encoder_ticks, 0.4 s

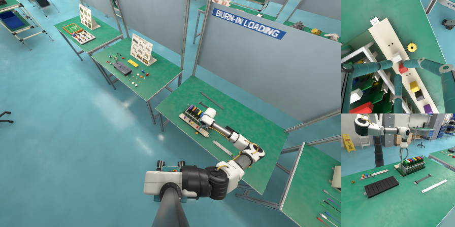R joints 44 59 -63 117 62 -87 -28, 487 -292 110, 3 0 -100, 16 99 1, 24, tips 0 -18 199, 16 9 199, -16 9 200. Torso joints 491. Base. Camera 41 -7 1198, 47 2 -88, 3 -100 0
2543,2715,1336,3380,2753,1062,1732,24,0,-18,199,16,9,199,-16,9,200,491,0,0,2048

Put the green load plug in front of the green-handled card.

2432,2961,1360,3478,2805,1213,1659,25,0,-19,199,16,9,199,-16,10,200,492,0,0,2048
